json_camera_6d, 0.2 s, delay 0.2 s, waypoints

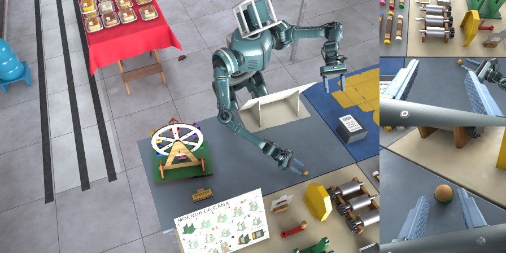R 609 233 1763, 84 53 9, -41 75 -52, 43. L 719 -183 1582, 13 99 9, -99 13 1, 68. Base. Camera 1631, -9 -60 -79
{"right": {"position": [0.609, 0.233, 1.763], "rotation": [0.345, -0.405, -0.847, -0.410, 0.747, -0.524], "gripper": 0.043}, "left": {"position": [0.719, -0.183, 1.582], "rotation": [-0.002, 0.088, -0.996, -0.992, 0.127, 0.013], "gripper": 0.068}, "base": [0.000, 0.000, 0.000]}

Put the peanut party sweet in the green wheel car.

{"right": {"position": [0.624, 0.245, 1.764], "rotation": [0.352, -0.413, -0.840, -0.403, 0.743, -0.534], "gripper": 0.043}, "left": {"position": [0.719, -0.183, 1.582], "rotation": [-0.002, 0.097, -0.995, -0.992, 0.127, 0.014], "gripper": 0.068}, "base": [0.000, 0.000, 0.000]}
